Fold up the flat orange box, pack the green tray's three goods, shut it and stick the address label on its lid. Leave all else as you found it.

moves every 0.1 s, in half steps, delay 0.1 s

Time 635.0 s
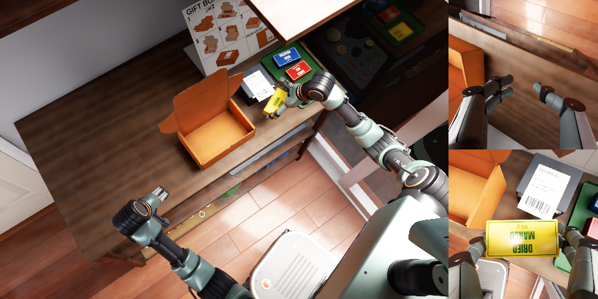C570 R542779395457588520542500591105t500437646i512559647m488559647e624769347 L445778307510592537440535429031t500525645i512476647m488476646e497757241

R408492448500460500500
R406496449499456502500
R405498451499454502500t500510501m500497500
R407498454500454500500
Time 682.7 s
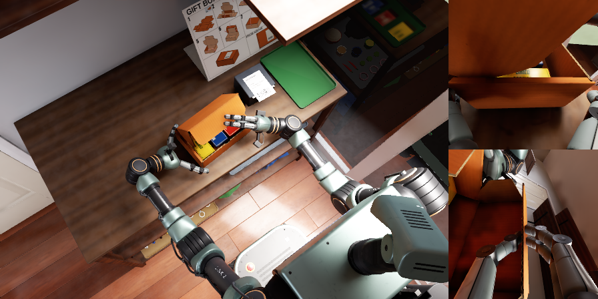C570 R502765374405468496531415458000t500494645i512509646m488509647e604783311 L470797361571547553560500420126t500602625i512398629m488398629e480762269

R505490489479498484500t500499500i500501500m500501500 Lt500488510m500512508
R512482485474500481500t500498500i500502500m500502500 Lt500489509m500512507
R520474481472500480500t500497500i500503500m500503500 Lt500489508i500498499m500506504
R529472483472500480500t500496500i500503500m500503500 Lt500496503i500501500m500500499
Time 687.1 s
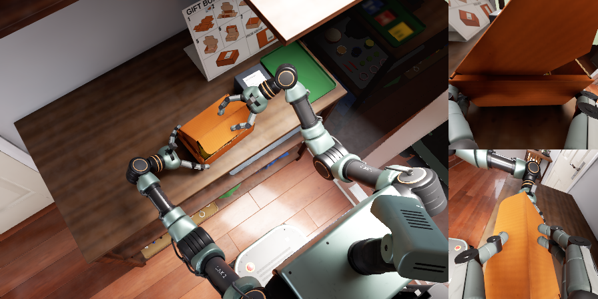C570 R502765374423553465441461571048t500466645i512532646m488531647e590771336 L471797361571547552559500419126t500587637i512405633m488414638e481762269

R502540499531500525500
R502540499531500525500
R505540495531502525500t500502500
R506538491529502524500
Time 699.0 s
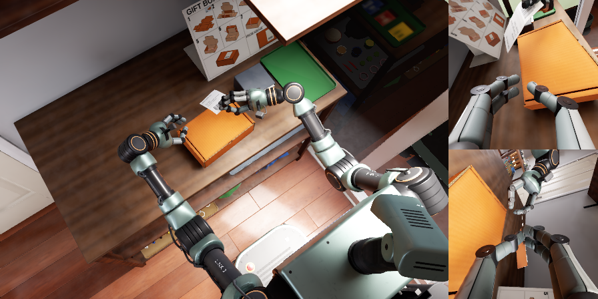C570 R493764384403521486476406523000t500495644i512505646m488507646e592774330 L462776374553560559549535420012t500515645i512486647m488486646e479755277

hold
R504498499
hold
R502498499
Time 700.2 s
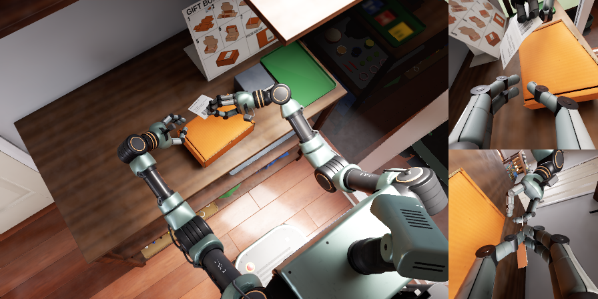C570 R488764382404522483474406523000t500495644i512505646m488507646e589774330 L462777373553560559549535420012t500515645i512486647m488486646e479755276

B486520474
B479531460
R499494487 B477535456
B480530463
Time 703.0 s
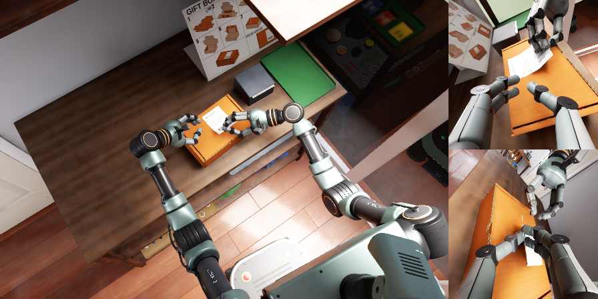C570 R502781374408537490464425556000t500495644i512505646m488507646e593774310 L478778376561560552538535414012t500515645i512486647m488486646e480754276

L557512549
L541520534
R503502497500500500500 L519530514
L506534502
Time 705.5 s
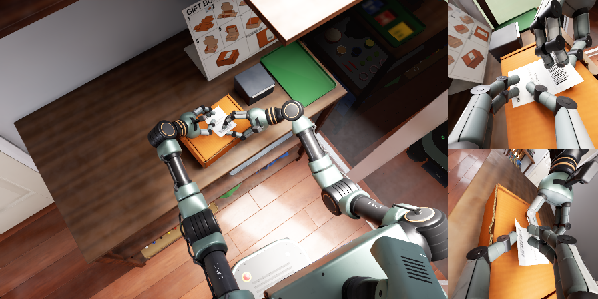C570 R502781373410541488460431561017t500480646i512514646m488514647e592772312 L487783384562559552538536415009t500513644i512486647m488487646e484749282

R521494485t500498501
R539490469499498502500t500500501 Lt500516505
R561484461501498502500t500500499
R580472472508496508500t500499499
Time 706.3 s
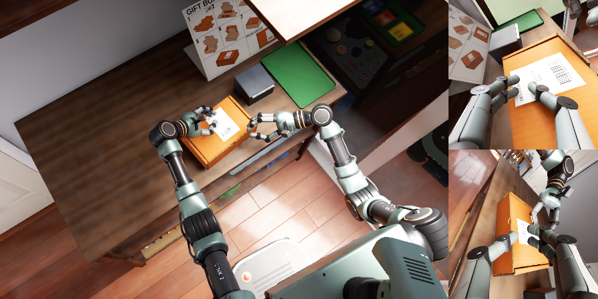C570 R528773370406533492468421552014t500483645i512514646m488514647e618778309 L488783384562559552538536414013t500516646i512486647m488486647e484748282

R574470524519500515500
R545482517512500509500 Lt500509503
hold
hold
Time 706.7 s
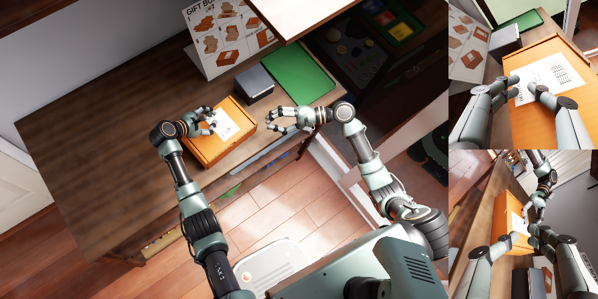C570 R538768373404527495474414544013t500484646i512514646m488514647e631775310 L488783384562559552538536414012t500515646i512486647m488486647e484749282

Lt500509503
hold
Lt500508503
hold
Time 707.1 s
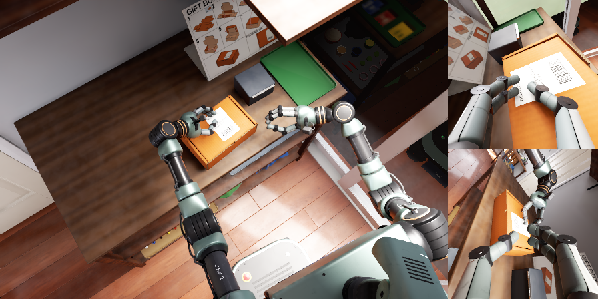C570 R538768373404527495474414545013t500484646i512514646m488514647e631776310 L488783384562559552538535414012t500515646i512486647m488486647e484749282

R494504507
hold
R495504505
Lt500508502
hold
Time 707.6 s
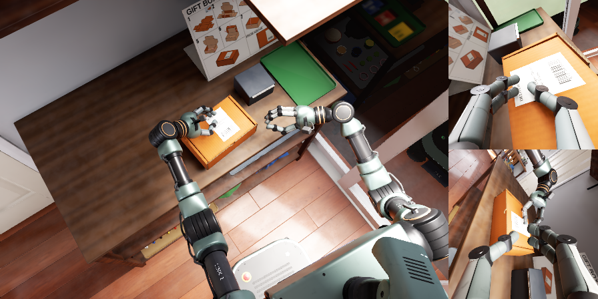C570 R538768374404527495474414545013t500484646i512514646m488514647e630776311 L488783384562559552538535414012t500515645i512486647m488486647e484749282

Lt500507502
L492514498
L492492498t500507503
L506476487
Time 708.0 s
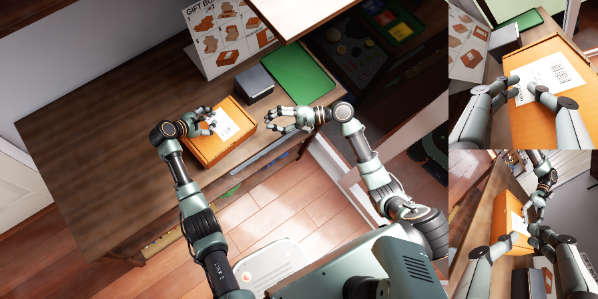C570 R537769375404527495474415545013t500484646i512514646m488514647e630776311 L487783384561560551538535414014t500517646i512486647m488486647e484749282

L524468471
L542476453t500497499
L551492443500498500500t500494498
L544512454
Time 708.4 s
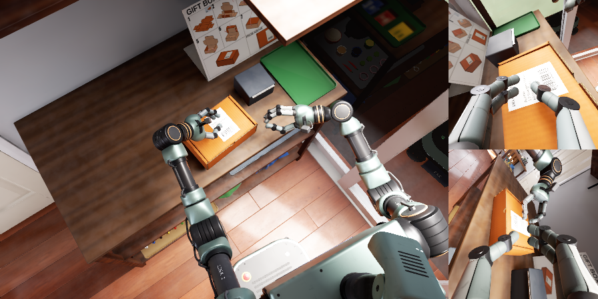C570 R537769374404527495474415545013t500484646i512514646m488514647e631776310 L495779376560560552538535415015t500518647i512486647m488486647e492760275

L528526472
L512534487
L504536495
L499526496
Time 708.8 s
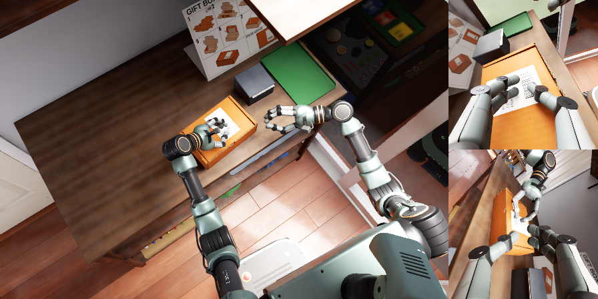C570 R537769374404527495474415545013t500484646i512514646m488514647e630775310 L499783373561560552539535415010t500513644i512486647m488486647e496765271

L497524497
Lt500504502
L494522500498498501500t500505502m500502500
Lt500506503
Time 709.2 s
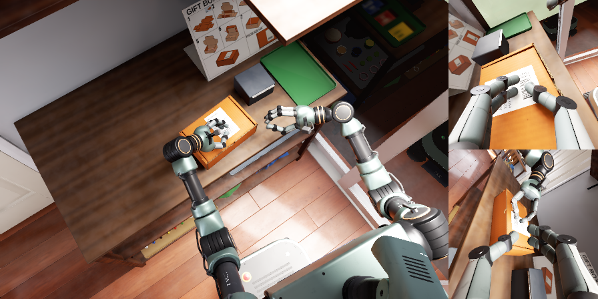C570 R538769374404527495474414545013t500484646i512514646m488514647e630776310 L499784372561559553539536415009t500512644i512486647m488485647e495765271

Lt500506503m500503500
Rt500498500i500503501m500503500 L496522501t500510503i500497500m500499500
Rt500489500i500511501m500511500 L496506501t500521503i500489500m500490500
Rt500481500i500519500m500519500 L494486498t500533501i500481500m500478499
Rt500476500i500525500m500524500 L487460488t500541500i500475500m500473499
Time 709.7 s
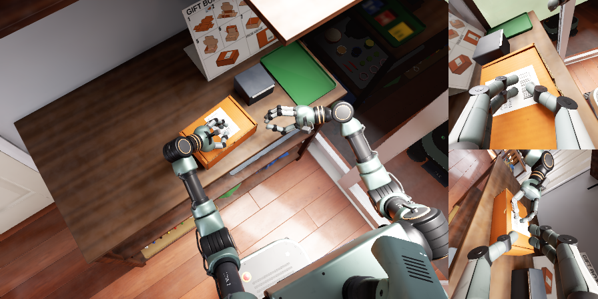C570 R537769374404527495474415545025t500478646i512520647m488521647e630776311 L499783373560560553539535415021t500518644i512480647m488480647e495765271

Rt500482500m500519500 L475436468t500541497i500480500m500481500
L461434446t500516498
L447454428t500495500
L441472420t500487502
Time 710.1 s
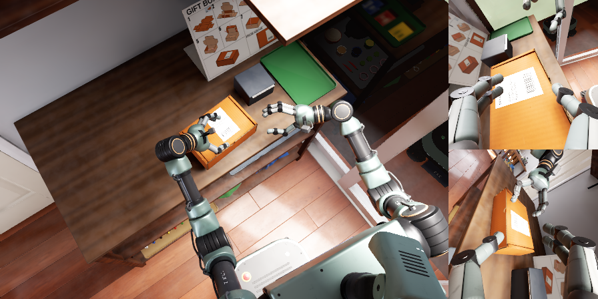C570 R537769374404527495474415545067t500457646i512541647m488542647e631776310 L492772365560560553539535415082t500557644i512458647m488458647e489767267

L440480417t500489502
Ri500501500 L438480415
L440478415t500498500
L442478416
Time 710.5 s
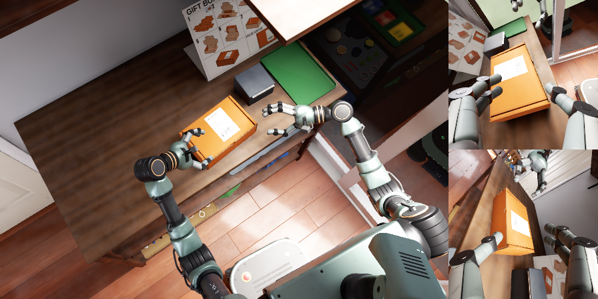C570 R537769374404527495474415545069t500457646i512542647m488542647e631776310 L479767347560560553539535415070t500544646i512457647m488457647e475769252

L443480420
L461486444
L485494477
hold
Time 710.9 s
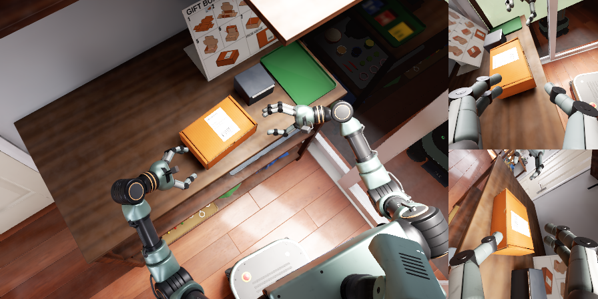C570 R537769374404527495474415545069t500457646i512543647m488542647e630776310 L469764333560560553539535415070t500544645i512457647m488457647e465767240

hold
hold
hold
hold
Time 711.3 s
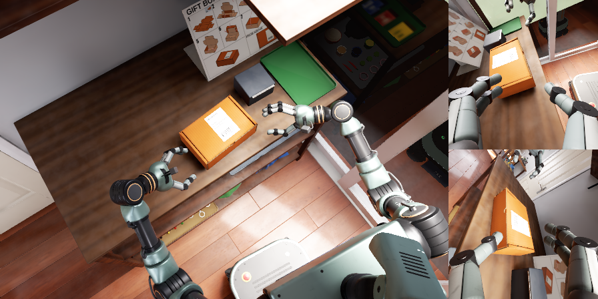C570 R537769374404527495474415545069t500457646i512543647m488542647e630776310 L469764334560560552539535415070t500544645i512457647m488457647e465767241

R502496494
R504494493
hold
hold
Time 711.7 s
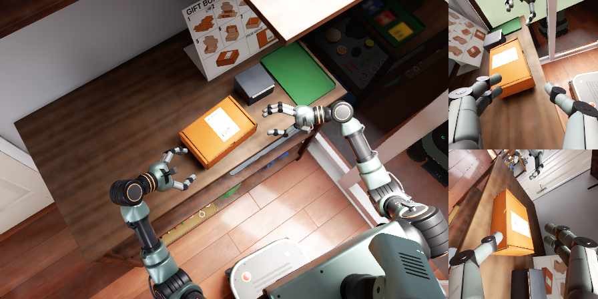C570 R537768374404527495474415545069t500457646i512543647m488542647e631776310 L469764334560560552539535415070t500544645i512457647m488457647e465767241

hold
hold
hold
hold
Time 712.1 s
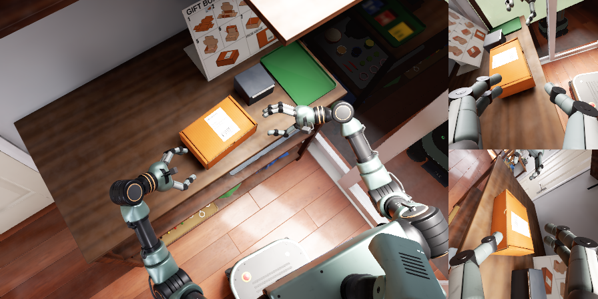C570 R537768374404527495474415545069t500457646i512543647m488542647e631776310 L469764334560560552539535415070t500544645i512457647m488457647e465767241

hold
hold
hold
hold
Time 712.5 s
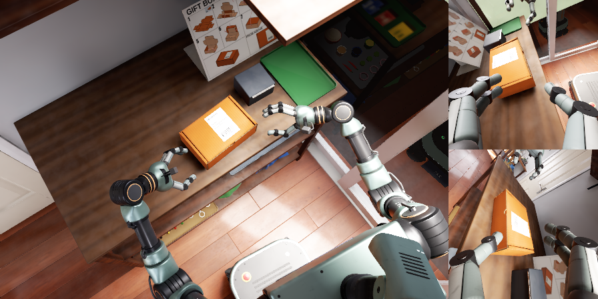C570 R537768374404527495474415545069t500457646i512543647m488542647e631776310 L469764334560560552539535415070t500544645i512457647m488457647e465767241

done
